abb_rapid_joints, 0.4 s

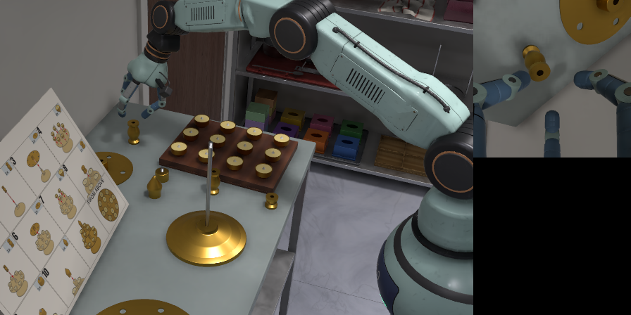R joints 37 57 47 24 53 -51, 626 -402 97, 38 2 -92, 92 6 39, 53, tips 0 -34 147, 30 17 146, -30 17 146. Torso joints 279. Base. Camera 394 942 901, -2 -82 -57, -100 -2 6
MoveAbsJ [36.9,57.5,47.4,23.7,53.4,-51.3], vmax, fine, tool0;
g_MoveTo 53.0;
Set_thumb [0.0,-34.4,146.6];
Set_index [29.8,17.5,146.3];
Set_middle [-29.8,17.4,146.3];
Set_torso [279.1];
Set_base [0.0,0.0,0.0];

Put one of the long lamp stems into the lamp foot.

MoveAbsJ [36.8,60.2,50.4,25.5,48.2,-54.3], vmax, fine, tool0;
g_MoveTo 38.0;
Set_thumb [0.0,-25.3,146.5];
Set_index [23.4,13.9,146.3];
Set_middle [-23.5,13.9,146.3];
